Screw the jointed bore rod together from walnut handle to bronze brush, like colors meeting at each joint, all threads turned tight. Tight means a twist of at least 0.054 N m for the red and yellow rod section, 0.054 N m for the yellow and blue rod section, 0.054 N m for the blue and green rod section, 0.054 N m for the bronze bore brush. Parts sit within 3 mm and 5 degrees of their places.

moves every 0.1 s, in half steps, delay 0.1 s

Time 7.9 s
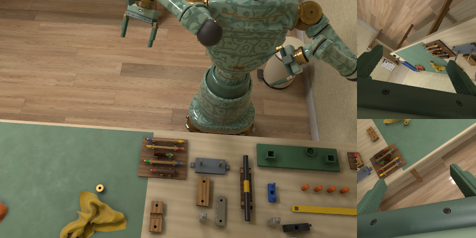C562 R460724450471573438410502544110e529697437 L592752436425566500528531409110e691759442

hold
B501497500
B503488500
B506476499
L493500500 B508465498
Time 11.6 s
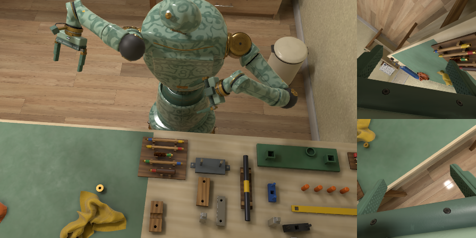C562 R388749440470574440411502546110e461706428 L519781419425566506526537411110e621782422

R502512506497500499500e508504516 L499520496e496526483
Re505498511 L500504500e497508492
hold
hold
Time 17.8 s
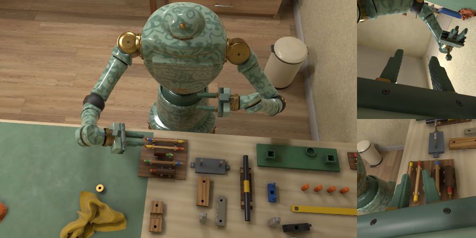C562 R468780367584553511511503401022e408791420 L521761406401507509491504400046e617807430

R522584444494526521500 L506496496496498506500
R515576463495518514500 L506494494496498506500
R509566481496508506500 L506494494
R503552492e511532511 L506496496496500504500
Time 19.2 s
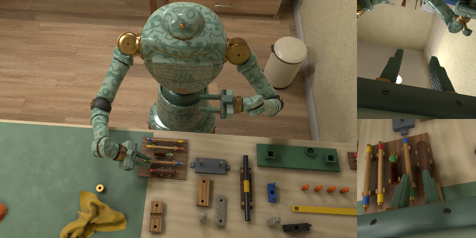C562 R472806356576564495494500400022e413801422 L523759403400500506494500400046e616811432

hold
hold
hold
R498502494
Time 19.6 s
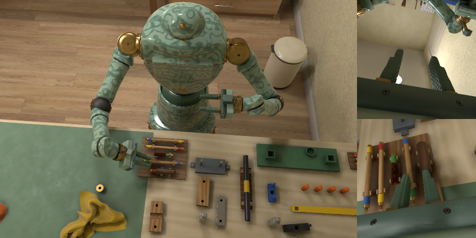C562 R472805356576564495494500400022e413801422 L523759404400500506494500400046e617810432

R493506484
R493508481500502500500
R495510482
R505522490
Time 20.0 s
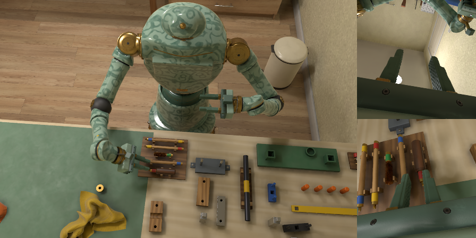C562 R470807353576564495493500400022e414800421 L523759404400500506494500400046e617810432

R516536497
R518538501
R516532501
R512526501
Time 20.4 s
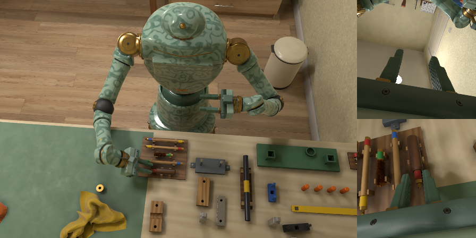C562 R473814352576564495493500400022e416802421 L523759404400500506494500400046e617810432

R508520499
R504512500
R502504502500502500478
hold
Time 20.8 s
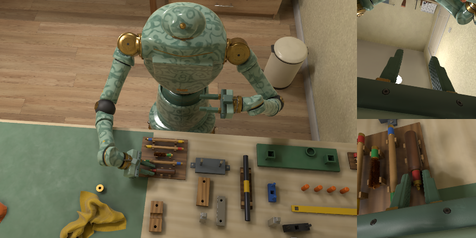C562 R475818352576564495493500400022e417804422 L523759404400500506494500400046e617810432

R500500500
hold
hold
hold
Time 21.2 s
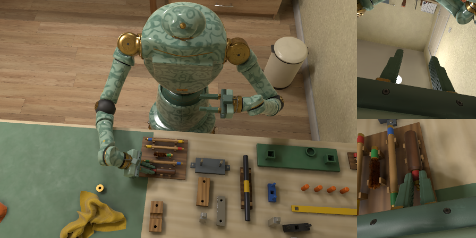C562 R475818352576564494492500400011e417804422 L523759404400500506494500400046e617810432

R500484504
R501466508
R500448524e490494503
R499438542e483498509
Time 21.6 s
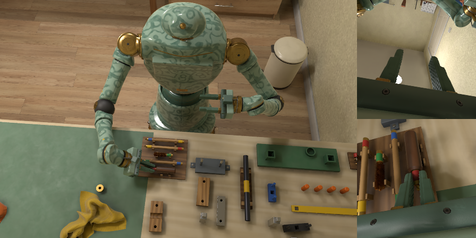C562 R475814353576565494492500400011e417803422 L523759404400500506494500400046e617811432

R501430564500498500500e475502516
R502424578
R502420586
R503420588
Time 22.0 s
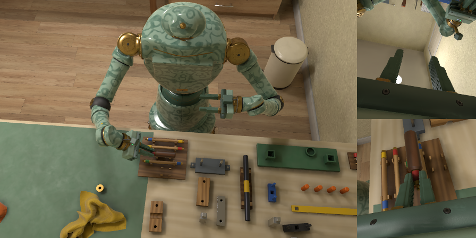C562 R475798367576565494492499400011e412804425 L523759404400500506494500400046e617810432

R502422586
R504424586e490490499
R512426579e501488490
R521432571e511480481
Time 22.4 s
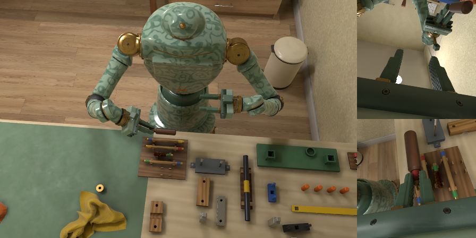C562 R476781385576565494492499400011e407801427 L523759404400500506494500400046e617811432

R533436562e520476472
R544442553500498498500e532474466
R548446547e539472461
R545448545
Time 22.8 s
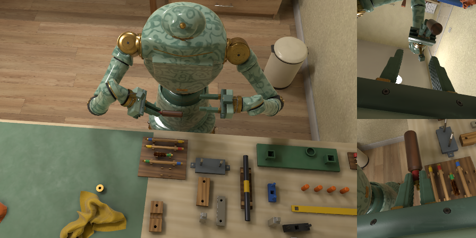C562 R484768398576565494493500400011e411796421 L523759404400500506494500400046e617810432

R539456541
R532466532
R517480519
R504492506
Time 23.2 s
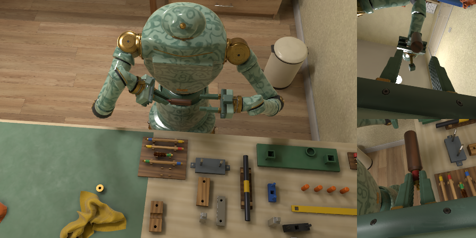C562 R492760405576565494493500400011e419790414 L523759404400500506494500400046e617811432

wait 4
R500500502
hold
hold
hold
L486500503500502502500
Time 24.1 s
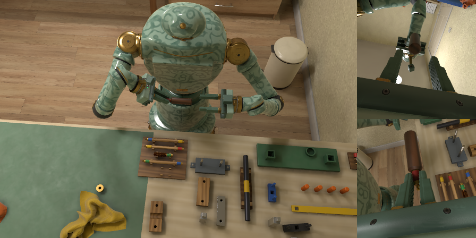C562 R492759405576564495493500400011e419789414 L523759404400500506494500400046e617811432

L472500506
L456500507500502502500
L446500506498502502500
L436498507
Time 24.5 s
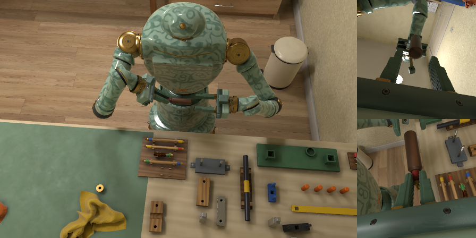C562 R492759405576564495493500400011e419789413 L517759404400499508492500400046e613811429

L432498507
L434498507
L440498507
L454498505
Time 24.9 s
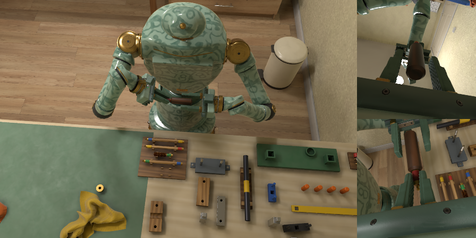C562 R492759405576564495493500400011e419789413 L503759406400498509491499400046e604811422

L470498502500498500460
L486498501500500500460
L496498502500500500472
R502500502
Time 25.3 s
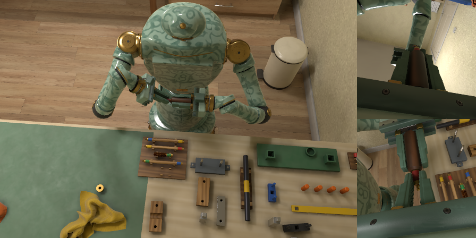C562 R492759405576564494493500400011e419789414 L496759406400498508492499400025e599811418

hold
hold
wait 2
R502500502500500500517
hold
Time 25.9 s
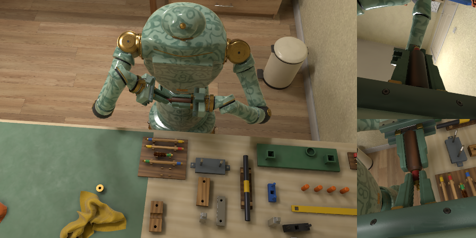C562 R492759405576564494493500400011e419789414 L496759406400498508492499400025e599811418

hold
hold
R492498503
R476498502
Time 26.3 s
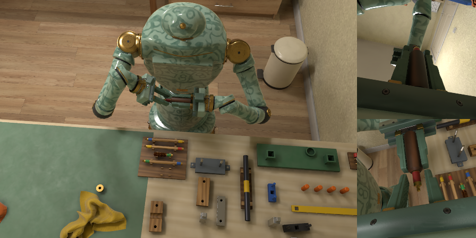C562 R492759405576564495493500400028e419789414 L495759406400498508492499400025e599811418

R464506499500500500493 L516500499514500499500e505508510
R459518491 L542500497538500497500
R468534478 L570498495564500495500
R483552463500500498500e484546531 L590498493582500494500
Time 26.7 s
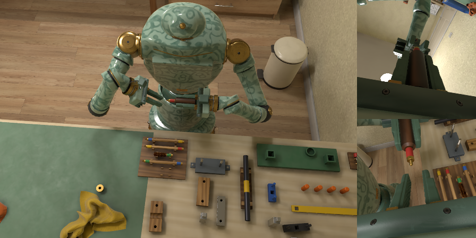C562 R484762404577564494493500400021e413791417 L502759406400499508492519402025e601812420

R494568452500500496500e497556534 L598500493592500493500
R502578444500500496500e499556534 L602500492598502493500
R503582440500502496500e502550532 L594498493598502493500
R503582440500502496500e506544528 L578498492598500495500
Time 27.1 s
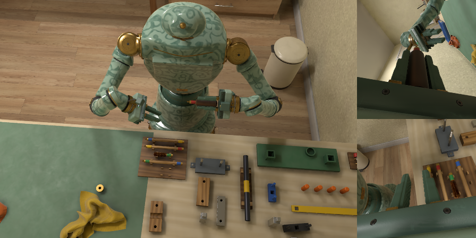C562 R483778393579562495493500400021e411802424 L523759404400499507495578438025e615812431

R506578443e510538523 L554498496600500494500
R508576451498500498500 L528498500602500492500
R513568463498500496500 L510498501600500492500
R518560477500502498500 L502498500600500494500
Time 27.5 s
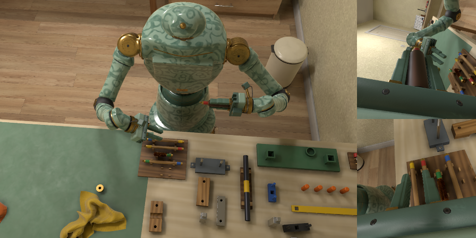C562 R485796381580559495493500400021e413811430 L533759403400500506501600510025e624807439

R519548487 L502498500602500494500
R518536495 L502500502600500494500
R514522499 L500500502576500496500e514484505
L498498502536500497500
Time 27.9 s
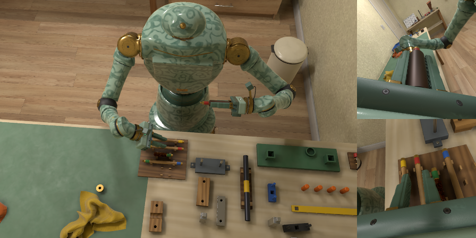C562 R489806378580559494493500400021e416816432 L533759403400500506504567575025e629802441

L500498500510500499500
hold
hold
R508520499 L498500502536500497500
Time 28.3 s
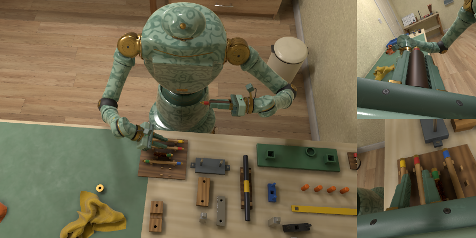C562 R489806378580559494492500400021e417817433 L533759403400500506505559581025e630801441

R516538499500500498500 L498500502574500494500
R518540501e519522517 L500498502586500496500
R516534501e519518515 L502498502586500496500
R512524501 L500498502586500496500
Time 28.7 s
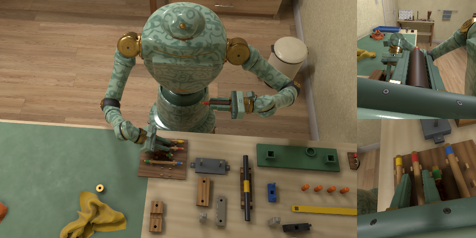C562 R492814378581558494493500400021e419820435 L533759403400500506506510599025e633796442

R508518499 L500500500580500496500e512476503
R504512500 L500500500550500496500
R502506500500500500479
L500498502502500500500
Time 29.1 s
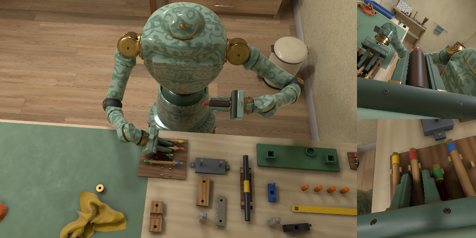C562 R494818377581558494492500400021e421822436 L533759402400500506506464593025e636791443

hold
hold
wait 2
R502482504
R505462508
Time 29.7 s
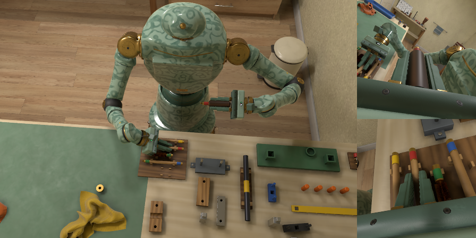C562 R494817377581558494492500400011e421822437 L533759402400500506506464593025e636791443

R509442517
R516424529500498502500
R525412542500496502500e511472465
R530404552500496500500e521468460
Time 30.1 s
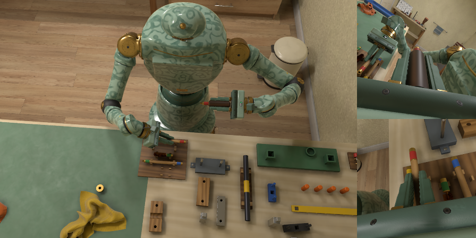C562 R497803382580559494493500400011e420818432 L533759402400500506506464593025e636791443

R526400554500496500500e519462456
R520398553e518452452
R516396553e522444450
R516398551e524440452
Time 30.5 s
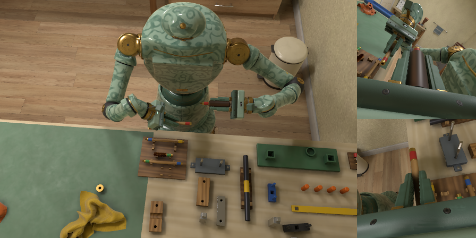C562 R502781393580560496495500400011e425809422 L533759402400500506506464593025e636791443

R515410543e527438456
R517424533e527442464
R517444519e526456474
R517464509
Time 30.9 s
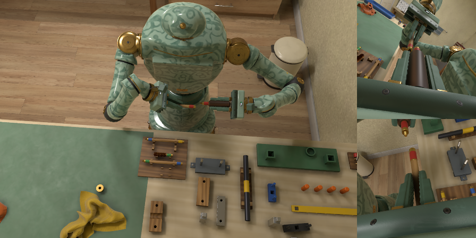C562 R505763402580560496495500400011e430796413 L533759402400500506506464593025e636791443

R510482503
R502494500500500500500
hold
hold
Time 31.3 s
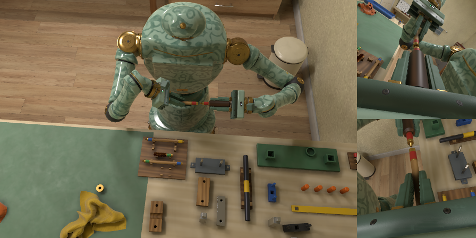C562 R507759402580560496495500400011e433792410 L533759402400500506506464593025e636791443

R504498502
R508498501
R510498501
R508498501
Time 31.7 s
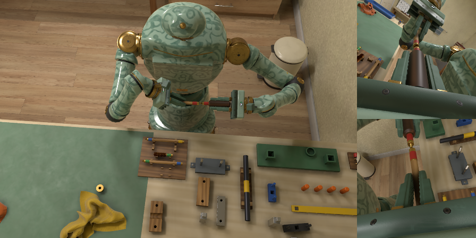C562 R508759402580560496495500400011e433792410 L533759402400500506506464593025e636791443

R506498502
R506498502
R508498501
R508500501
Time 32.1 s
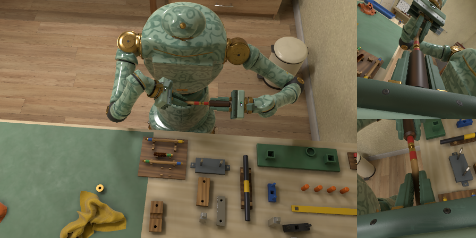C562 R510759402580560496495500400011e434791410 L533759402400500506506464593025e636791443

R506500502
L498498502492500501500
L496498502450500504500
L496498502408502505500
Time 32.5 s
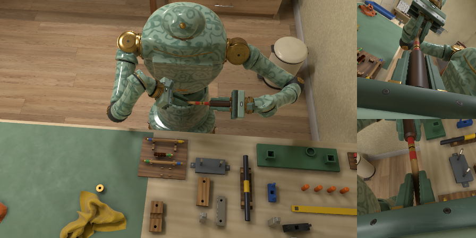C562 R511759402580560496495500400011e435791410 L534759402400500506506471596025e636791444

R504500500 L496498502388502506500e473546486
L496498504382502507500
L496498506382502507500
R502500502 L496498506384504507500
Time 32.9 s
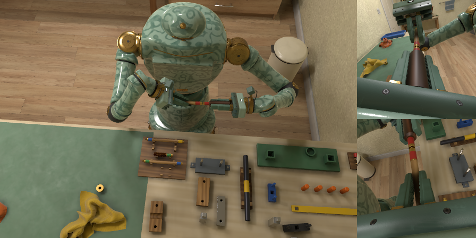C562 R511759402580560496495500400011e435791410 L534759402400500505504551586025e631799442

L496500506384504507500
L494500506382504507500
L494500506382504507500e467534484
L496500506382504505500
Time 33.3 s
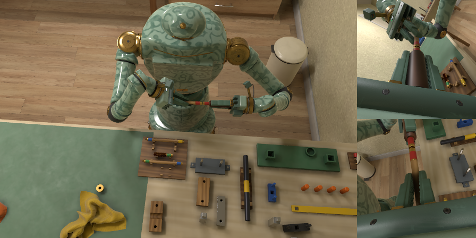C562 R511759402580560496495500400011e435791410 L534759402400499504500599515025e626805440

L496500506384504505500
R502498500 L497500508384504503500
L495500508382504503500
L494502506384504503500e475514484
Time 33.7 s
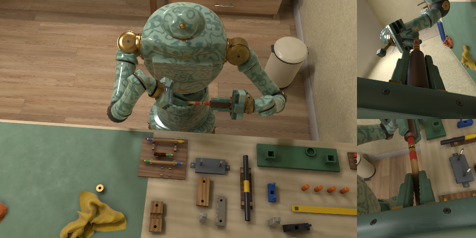C562 R511759402580560496495500400011e435791410 L534759402400498504496574433025e621811439

L496502506384504503500
L496502504382504503500
L496502506382504503500
L496502506384502503500
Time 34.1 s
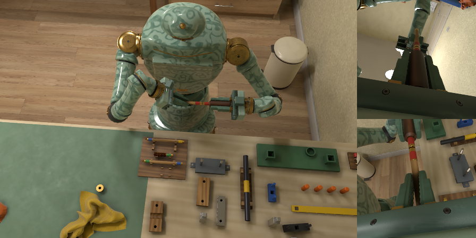C562 R511759402580560496495500400011e435791410 L534759402400498506494495400025e616814437

L496502504384502503500
L496502504384502503500e485504489
L496502504384500503500
L496502504382500503500
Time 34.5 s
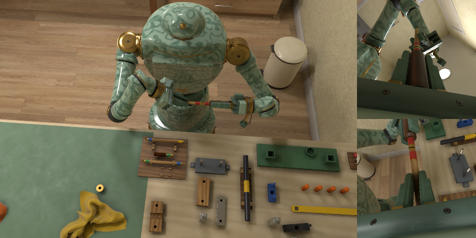C562 R511759402580560496495500400011e435791410 L534759402400498506497420439025e613816436

R498498500 L496502502382500503500
R496498500 L496500502392500502500e489500491
L496500502432502501500
R498498502500500502500
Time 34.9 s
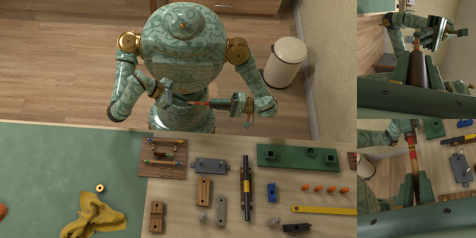C562 R511759402580560496495500400011e435791410 L533759402400499506502401516025e611817435

L500500504
L500500504500500496500
hold
hold
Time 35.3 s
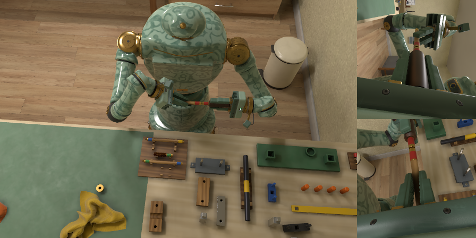C562 R511759402580560497496500400011e435791410 L533759402400499506502402521025e611818435

R500498500500500502535
hold
hold
hold
